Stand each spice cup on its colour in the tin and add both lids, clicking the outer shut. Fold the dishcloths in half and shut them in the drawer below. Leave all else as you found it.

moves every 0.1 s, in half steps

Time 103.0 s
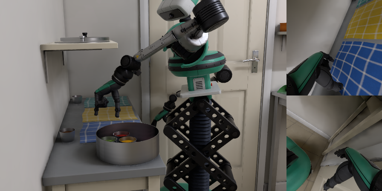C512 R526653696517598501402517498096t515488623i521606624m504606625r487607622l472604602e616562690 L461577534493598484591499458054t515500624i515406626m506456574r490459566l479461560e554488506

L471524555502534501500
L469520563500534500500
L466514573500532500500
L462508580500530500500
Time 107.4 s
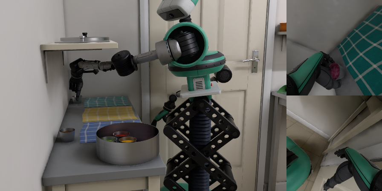C512 R526653696517598501402517498096t515488623i521606624m504606625r487607622l472604602e616562690 L403588669486599498516500401040t515490624i515414626m506456574r490459566l479461560e476535593

Lt500496500i500504500
Lt500497500i500504500
Lt500497500i500504500
Lt500497500i500504500
Lt500499500i500502500
Lt500495500i500506500m500500499r500500499l500500498
Lt501490499i501510499m500500497r500500497l501500497
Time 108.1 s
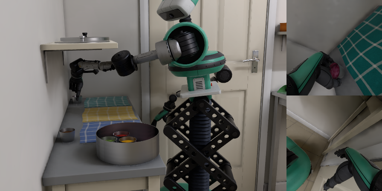C512 R526653696517598501402517498096t515488623i521606624m504606625r487607622l472604602e616562690 L403588669486599498516500401034t515487624i515420626m506456574r490459566l479461560e476535593

hold
Lt501488499i501511499m500500497r500500497l501499497
Lm500500497r500500497
Lm500500497l500500498
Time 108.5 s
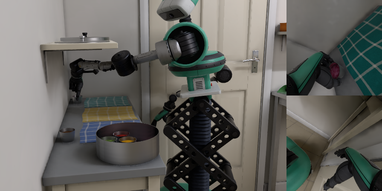C512 R526653696517598501402517498096t515488623i521606624m504606625r487607622l472604602e616562690 L403588669486599498517500401032t515486624i515421626m506456570r490459562l479460556e476535593

Lm500500497r500500497l500500498
L500498500
L502492501m500500497r500499497l500499498
L506484501
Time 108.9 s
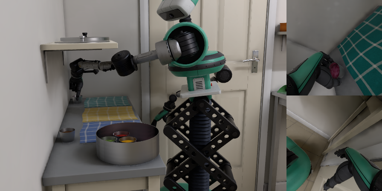C512 R526653696517598501402517498096t515488623i521606624m504606625r487607622l472604602e616562690 L404588669486599498516500401032t515486624i515421626m506456566r490459559l479460553e476535593

L514480499m500500497r500499498l500499498
L526480499
L544484483499496497500
L561488465501494498500m500499499r499499499l500499499
